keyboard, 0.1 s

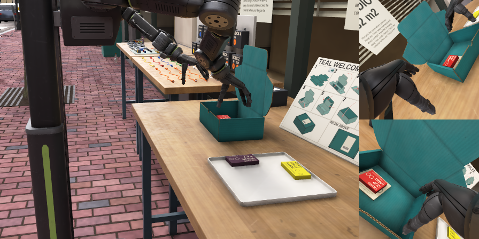R 187 315 1239, 1 100 0, 97 -1 25, 81, tips 13 -11 103, 18 88 105, 3 90 105, -11 90 102, -24 88 86. L 67 284 1518, 26 97 -5, -95 26 18, 81, tips 13 10 103, 18 -88 105, 3 -90 105, -11 -90 102, -24 -88 86. Base. Camera 1236, 0 29 96, 100 -1 0

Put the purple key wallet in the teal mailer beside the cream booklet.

R> d1 f1 s24 L> x1
